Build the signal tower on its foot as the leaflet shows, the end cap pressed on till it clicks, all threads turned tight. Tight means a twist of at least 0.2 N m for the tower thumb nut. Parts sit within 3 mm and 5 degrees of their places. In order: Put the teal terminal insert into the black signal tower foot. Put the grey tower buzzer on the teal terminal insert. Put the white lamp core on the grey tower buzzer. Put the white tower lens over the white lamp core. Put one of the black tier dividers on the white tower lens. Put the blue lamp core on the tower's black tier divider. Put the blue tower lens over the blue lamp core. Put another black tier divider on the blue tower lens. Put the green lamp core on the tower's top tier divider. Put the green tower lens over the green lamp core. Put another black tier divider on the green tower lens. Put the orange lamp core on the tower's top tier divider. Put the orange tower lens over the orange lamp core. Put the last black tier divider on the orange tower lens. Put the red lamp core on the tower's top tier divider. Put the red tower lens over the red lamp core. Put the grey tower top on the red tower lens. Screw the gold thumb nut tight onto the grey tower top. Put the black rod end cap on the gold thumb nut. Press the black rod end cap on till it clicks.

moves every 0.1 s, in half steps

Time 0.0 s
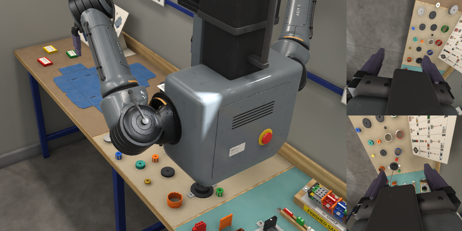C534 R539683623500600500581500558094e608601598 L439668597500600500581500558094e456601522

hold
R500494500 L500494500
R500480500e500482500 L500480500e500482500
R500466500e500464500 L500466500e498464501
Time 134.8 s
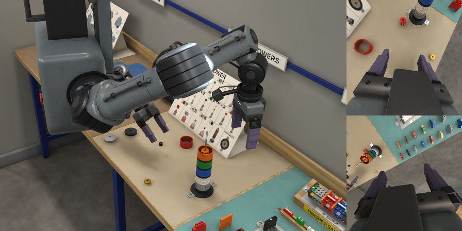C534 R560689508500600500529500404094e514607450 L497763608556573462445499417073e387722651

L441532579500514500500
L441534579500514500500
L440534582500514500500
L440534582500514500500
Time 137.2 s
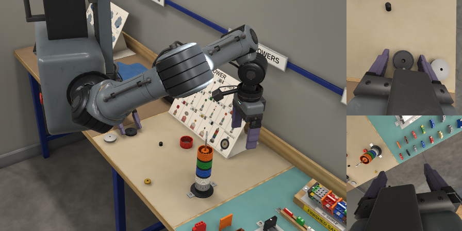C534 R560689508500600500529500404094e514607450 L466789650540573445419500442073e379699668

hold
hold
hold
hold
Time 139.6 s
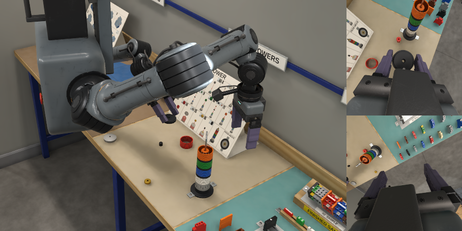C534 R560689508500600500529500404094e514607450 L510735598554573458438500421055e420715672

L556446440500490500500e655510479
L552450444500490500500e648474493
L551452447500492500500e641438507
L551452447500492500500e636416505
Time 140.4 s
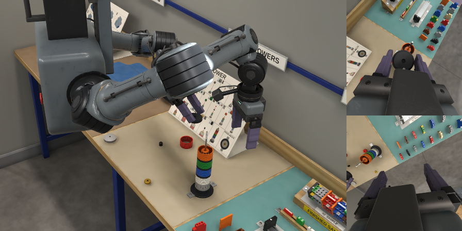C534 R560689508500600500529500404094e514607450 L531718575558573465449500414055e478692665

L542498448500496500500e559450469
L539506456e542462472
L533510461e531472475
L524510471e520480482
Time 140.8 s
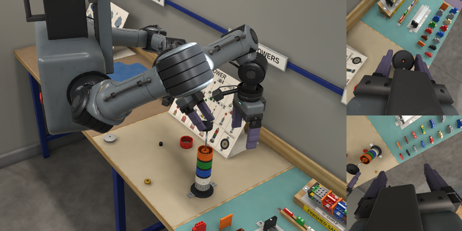C534 R560689508500600500529500404094e514607450 L540719563559574466450500413055e488683658

L514506483500498500500e516484491
L506502493e508492494
Le502500499
hold
hold
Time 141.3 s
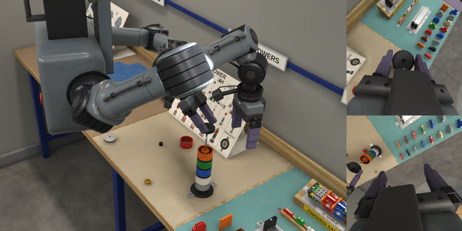C534 R560689508500600500529500404094e514607450 L542719562559573467451500413055e490681657

L500506500
L502514499
L500518500
L500524500
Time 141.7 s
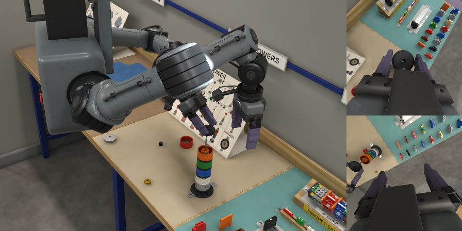C534 R560689508500600500529500404094e514607450 L542721562559574467451500413055e490683657

L500540500
L500556500
L498560501e474536511
L498554501e476530511
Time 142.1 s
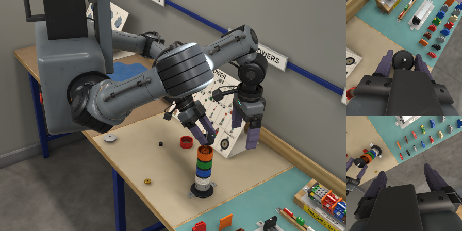C534 R560689508500600500529500404094e514607450 L542733562559574467451500413055e485690658

L500544500e480528509
L500532500e484520507
L500520500e490512507
L500512500499500498513e493506503
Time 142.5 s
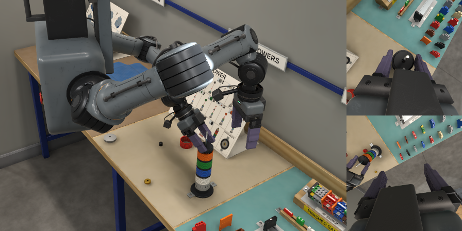C534 R560689508500600500529500404094e514607450 L542740562559573467451500413055e482694659

hold
L499502498
hold
hold
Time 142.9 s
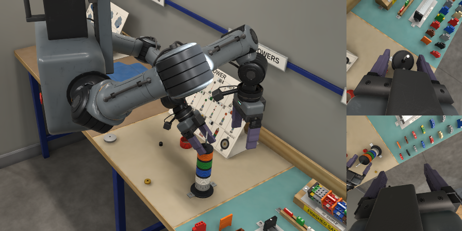C534 R560689508500600500529500404094e514607450 L542741562560573467451500413068e481695660

hold
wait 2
L490500507
L476500515
L457504526
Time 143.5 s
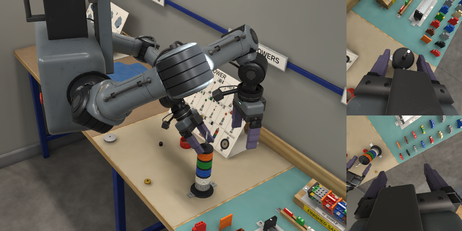C534 R560689508500600500529500404094e514607450 L539741563560573467451500413068e480695661

L445512538500500500476
L455534551500496500500
L474558560500492500500
L496574559498492501500e429514536
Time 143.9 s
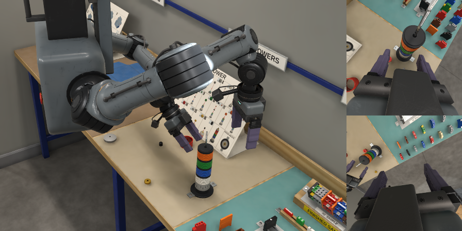C534 R560689508500600500529500404094e514607450 L530749574561573469454500411068e466698671

L516582554500490500500e449512523
L525584541500490500500
L526582528500490500500
L526578515499490498500
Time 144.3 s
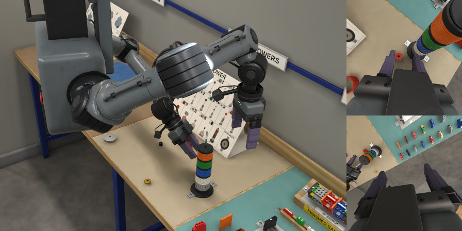C534 R560689508500600500529500404094e514607450 L535767584562574473461500408044e458702673

L527570506499492498500
L522558501500494500500e514522476
L518546496500494500500e516518477
L514530496
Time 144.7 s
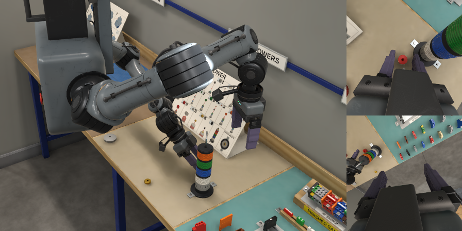C534 R560689508500600500529500404094e514607450 L540780584564573477466500406044e460707668

L507518497500498500500
L504508498
hold
hold
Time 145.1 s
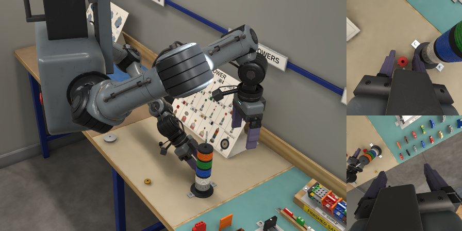C534 R560689508500600500529500404094e514607450 L541783583564573477467500406044e460709667

hold
L500506500
L500514500
L499520498
L499522498
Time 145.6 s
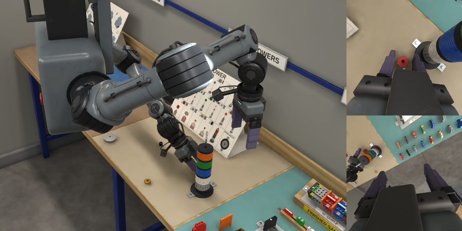C534 R560689508500600500529500404094e514607450 L541785583564573477467500406044e460710666

L500518500
L500510500500500500477
L500506500
hold
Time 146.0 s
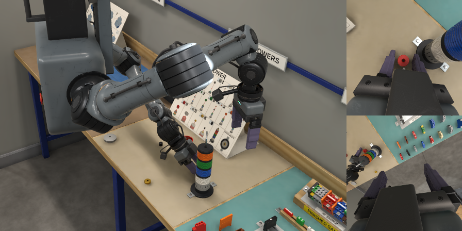C534 R560689508500600500529500404094e514607450 L541788583564573477467500406044e460711665

L500502500
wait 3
L500500500500500500494
hold
hold
R500498500 L500498500
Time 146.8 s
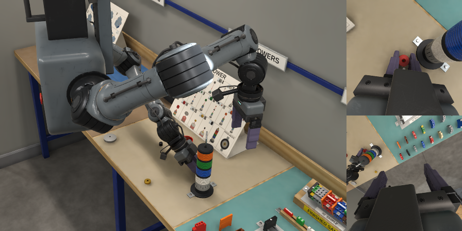C534 R560689508500600500529500404094e514607450 L541789583564573477467500406026e460711665

R500490500e500490500 L500490500e503488501
R500480500e500478500 L500480500e502476499
R500470500e502468499 L503470501e502468499
R500462500e500462500 L500462500e500462500
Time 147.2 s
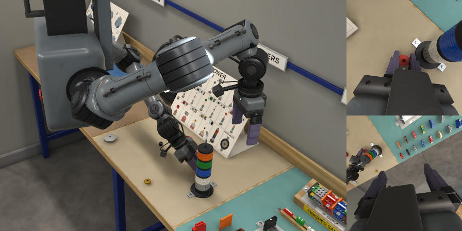C534 R560686508500600500529500404094e514603450 L541785583564573477467500406026e460706665

R500454500e498458501 L500452500e499458503
R500448500e496456502 L500448500e499456503
R500454500e498458501 L500454500e501458502
R500460500e500460500 L500460500e500460500
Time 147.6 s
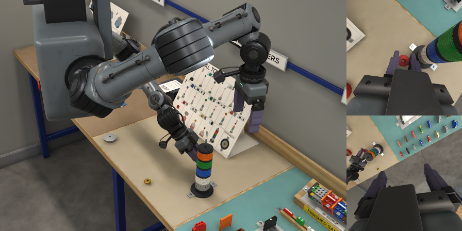C534 R560675508500600500529500404094e514593450 L541775583564573477467500406026e460697665

R500462500e500460500 L500462500e500460500
R500462500e500460500 L500462500e499460498
R500460500e500460500 L500460500e499460498
R500458500e500460500 L500458500e500460500
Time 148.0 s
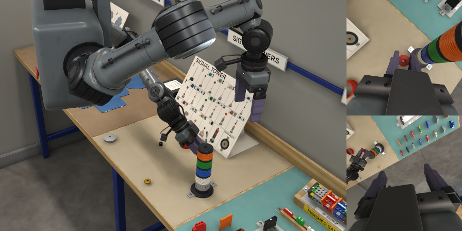C534 R560667508500600500529500404094e514584450 L541766583564573477467500406026e460688665

R502462499e500460500 L500462500e500460500
R500460500e500460500 L500460500e502460499
R500458500e500460500 L499458498e500460500
R500462500e500460500 L500462500e500460500
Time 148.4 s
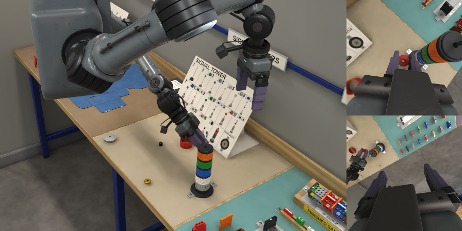C534 R560657508500600500529500404094e514575450 L541757583564573477467500406026e460679665

R500462500e500460500 L500462500e500460500
R500462500e500460500 L500460500e500460500
R500458500e500460500 L500460500e500460500
R500458500e500460500 L500460500e500460500
